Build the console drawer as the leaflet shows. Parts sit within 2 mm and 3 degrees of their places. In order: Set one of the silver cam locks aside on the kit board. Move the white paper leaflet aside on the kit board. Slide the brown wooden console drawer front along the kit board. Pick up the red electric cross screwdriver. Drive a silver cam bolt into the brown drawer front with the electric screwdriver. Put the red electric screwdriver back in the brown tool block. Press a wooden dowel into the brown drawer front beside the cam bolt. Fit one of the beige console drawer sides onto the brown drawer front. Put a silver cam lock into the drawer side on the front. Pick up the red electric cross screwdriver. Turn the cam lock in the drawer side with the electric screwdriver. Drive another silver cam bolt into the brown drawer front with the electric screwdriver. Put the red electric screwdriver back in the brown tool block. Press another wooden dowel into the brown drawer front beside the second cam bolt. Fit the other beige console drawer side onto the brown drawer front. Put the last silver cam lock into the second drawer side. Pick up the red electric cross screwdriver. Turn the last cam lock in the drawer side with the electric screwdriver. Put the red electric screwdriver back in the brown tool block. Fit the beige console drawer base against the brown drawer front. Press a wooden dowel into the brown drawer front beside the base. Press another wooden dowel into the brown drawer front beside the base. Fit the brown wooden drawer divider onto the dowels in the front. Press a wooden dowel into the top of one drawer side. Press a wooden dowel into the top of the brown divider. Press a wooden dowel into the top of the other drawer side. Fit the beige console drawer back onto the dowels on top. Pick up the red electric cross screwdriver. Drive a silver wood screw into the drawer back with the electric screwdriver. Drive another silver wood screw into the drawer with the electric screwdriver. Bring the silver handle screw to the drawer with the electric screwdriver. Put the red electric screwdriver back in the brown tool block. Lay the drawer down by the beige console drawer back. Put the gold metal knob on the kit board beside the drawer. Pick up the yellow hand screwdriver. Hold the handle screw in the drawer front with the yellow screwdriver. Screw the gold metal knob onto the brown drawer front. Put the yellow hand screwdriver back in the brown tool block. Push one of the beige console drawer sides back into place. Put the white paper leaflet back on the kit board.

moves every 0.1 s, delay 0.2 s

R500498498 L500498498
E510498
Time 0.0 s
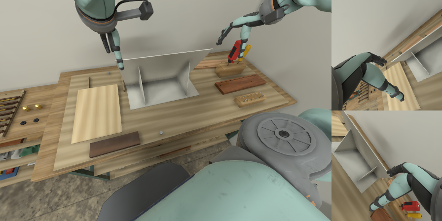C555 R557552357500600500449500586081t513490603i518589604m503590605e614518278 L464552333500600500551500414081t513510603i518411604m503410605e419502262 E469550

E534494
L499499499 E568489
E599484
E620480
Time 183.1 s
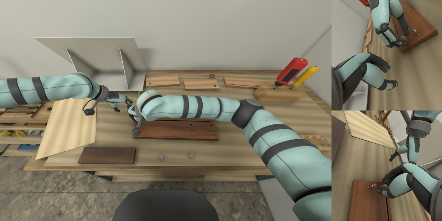C552 R467608321499600503423497564016t513525604i517553606m503554605e560573304 L448609338493599510408498460034t513484605i518438605m504437605e380541278 E500542

R500487500
R497490504498500500500
R494495507
R495500506498500499500
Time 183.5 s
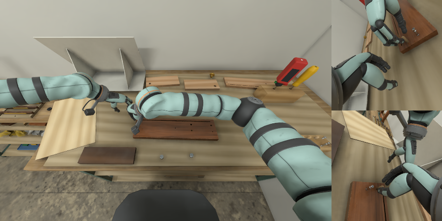C552 R467605321499600503423497564016t513525604i517553606m504554605e560572305 L448608338493599510408498460034t513484605i518438605m504437605e380540278 E500542

R498502503
hold
R501501499
Rt499500500 L501499499
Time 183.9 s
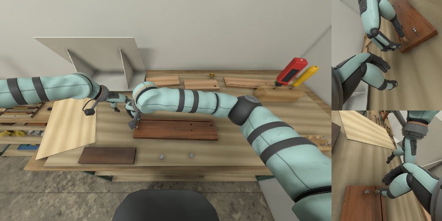C552 R465605324500600500423500564017t513524605i517553606m504554605e557571305 L448608338493599510408498460034t513484605i518438605m504437605e380541278 E500542

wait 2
R501503500
R502506500t500501500
R502507499
R501507499
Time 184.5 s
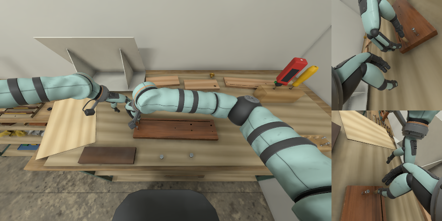C552 R465606324500600500423500564018t513524605i517553606m504554605e557571305 L448609338493599510408498460034t513484605i518438605m504437605e380541278 E500542

R501507500
R501508500
R501509500
hold
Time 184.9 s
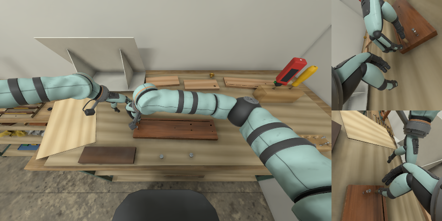C552 R465607324500600500423500564017t513525604i517553606m504554605e557572306 L448609338493599510408498460034t513484605i518438605m504437605e379541278 E500542

R501508500
R501509500
hold
R501509500
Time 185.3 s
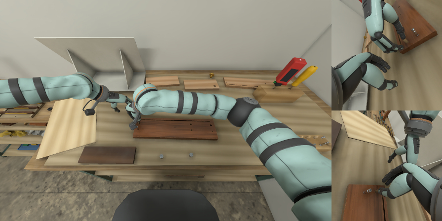C552 R465608324500600500423500564016t512525604i517553606m504554605e557572306 L448609339493599510408498460034t513484605i518438605m504437605e379541279 E500542

Rt500499501
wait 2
R501496501
R504484501
R516475500501498501500
R532472499501496501500
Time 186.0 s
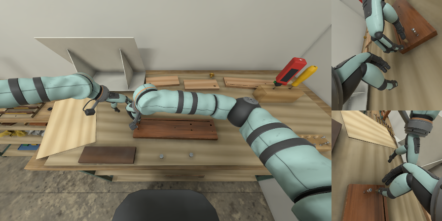C552 R465607324501600500423501564016t513525604i517553606m504554605e557572306 L448609339493599510408498460034t513484605i518438605m504437605e380541279 E500542

R544477499500495500500
R549484500500495500500
R551488501500494500500
R551490501499494500500
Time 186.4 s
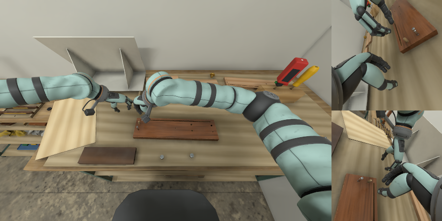C552 R480597324500600501420499560017t512524605i517553606m504554605e575566304 L448608338493599510408498460034t513484605i518438605m504437605e380540278 E500542

R551489501499494500500
R550488501500494500500
R551489500500494499500
R551489501499495499500e538495474
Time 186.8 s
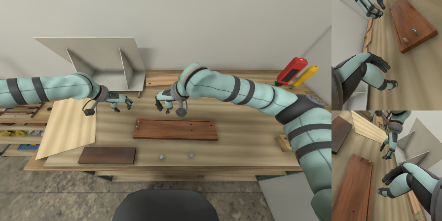C552 R499593325499600501415499553017t512524605i517553606m504554605e590564299 L448609338493599510408498460034t513484605i518438605m504437605e379541277 E500542

R548489501499495500500
R544491501500495500500
R534493501500496499500
R522494500
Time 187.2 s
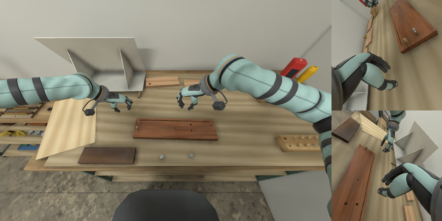C552 R520589326499600501411499546017t512524605i517553606m504554605e607561288 L448609338493599510408498460034t513484605i518438605m504437605e379541278 E500542

R511496500500499500500
hold
R501499499
hold
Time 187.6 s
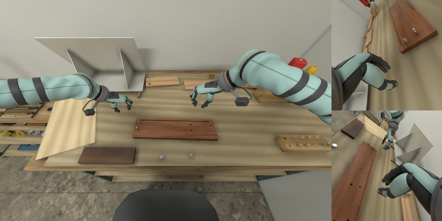C552 R531586326499600501409499542017t512524605i517553606m504554605e614559281 L448609338493599510408498460034t513484605i518438605m504437605e379541278 E500542

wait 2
R499499499
R499499498
hold
R500499499
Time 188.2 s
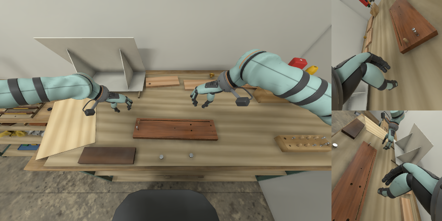C552 R531587326499600501409499542017t512524605i517553606m504554605e614559281 L448609338493599510408498460034t513484605i518438605m504437605e379541278 E500542

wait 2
B502496500
B506484500
B512470501
B515462501
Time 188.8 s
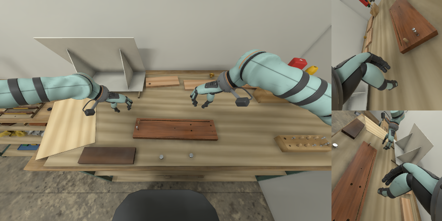C552 R531587326499600501409499542017t512524605i517553606m504554605e615559281 L448609338493599510408498460034t513484605i518438605m504437605e380541278 E500542

B514464501
B510474500
R494496496500500499500 B505488500
hold
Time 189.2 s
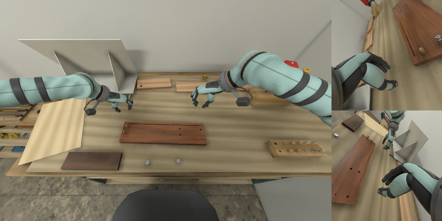C552 R531587326498600500409498542017t512524605i517553606m504554605e613559280 L448609338493599510408497460034t513484605i518438605m504437605e378541278 E500542

hold
R498498498
hold
hold
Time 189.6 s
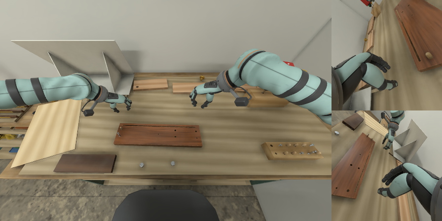C552 R530586326500600501409500542017t512524605i517553606m504554605e615559282 L448609338494599510408498460034t513484605i518438605m504437605e380541278 E500542

hold
hold
hold
hold
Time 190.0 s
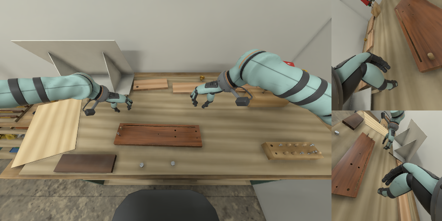C552 R530587326499600500409499542017t512524605i517553606m504554605e613559281 L448609338493599510408498460034t513484605i518438605m504437605e379541277 E500542

Li500499500
Lt500507501i500491500m500496500
Lt500523499i500474496m500482499
Lt499536492i500461489m500470495
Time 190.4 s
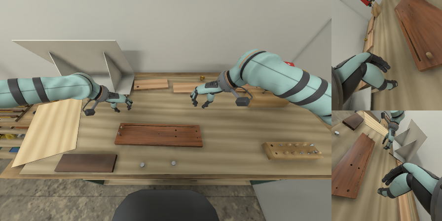C552 R531587326499600500409499542017t512524605i517553606m504554605e614559281 L448609338493599510408498460034t513484605i518437605m504437605e380541278 E500542

Lt498537486i500463485m500459487
Lt499527485i500476487m500470488
Lt501514490m500481490
hold
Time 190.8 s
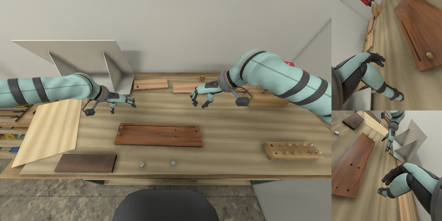C552 R531587326499600500409499542017t512524605i517553606m504554605e614559281 L448609338493599510408498460081t512516600i518401597m503409601e379541278 E500542

Lt501502497
L501498501500498500500t500498502i500503503m500504503
L506498510500493499500t500491507i500509507m500510508
L510497519500487499500t500489509i500511509m500512509
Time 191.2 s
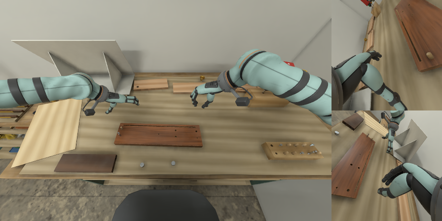C552 R531587326499600500409499542017t512524605i517553606m504554605e614559281 L448609338493599510408498460081t513530590i518390589m503390591e379541278 E500542

L512497524500484499500t500493506i500503502m500501500
L513497526500483498500t500493504i500504502m500502500
L513497526500482498500t500506496i500503502m500503502
L513497525500482498500t500502498m500504503
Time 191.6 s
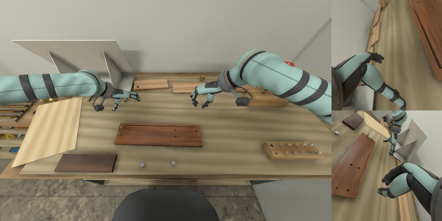C552 R531587326499600500409499542017t512524605i517553606m504554605e614559281 L451608346493599508417499445081t513521598i518399597m503400599e384541283 E500542

L513497525500483499500t500501500m500503503
L513497525500483499500t500498501i500502501m500501501
L513496525500483498500t500497502i500501501
L512497525500482498500t500494503i500503502m500502501
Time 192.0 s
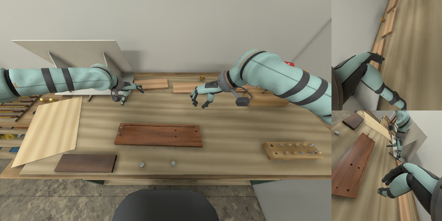C552 R531587326499600500409499542017t512524605i517553606m504554605e614559281 L457608357494600505434500425081t513522597i518402599m503402600e392541291 E500542

L512497526500482499500t501482506i500513505m500508502
L512497526501483499500t500501500i500500499m500499500
L513497525501483498500t500504498i500497498m500498499e530502515
L512497525500482498500i500493497e533500514
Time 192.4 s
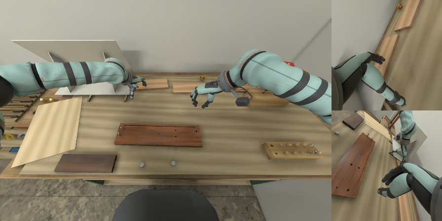C552 R531587326499600500409499542017t512524605i517553606m504554605e614559281 L463607369495600502456500410081t513515601i518406601m503405602e402542298 E500542

L512496525500482499500e536504514
L512497525500483499500
L512497525500483499500
L512497524500483499500
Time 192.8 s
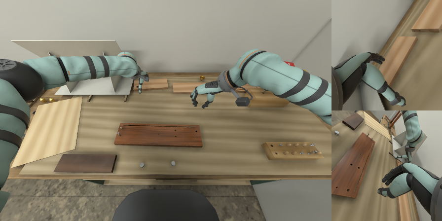C552 R531587326499600500409499542017t512524605i517553606m504554605e614559281 L468607380497600501481500402081t513518599i518403599m503403601e416543304 E500542

L510497521501485499500
L507498515501489499500
L504498507501494499500
hold
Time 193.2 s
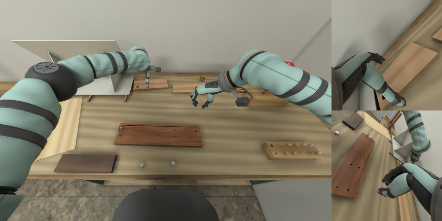C552 R531587326499600500409499542017t512524605i517553606m504554605e614559281 L474606392499600499508500400081t513519599i518403599m503403601e435548308 E500542

hold
hold
hold
hold
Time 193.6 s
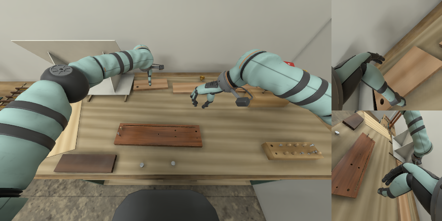C552 R531587326499600500409499542017t512524605i517553606m504554605e614559281 L475606394500600500511500401081t513519599i518403599m503403601e437548308 E500542

L498498498
hold
hold
L499501497
L500510497
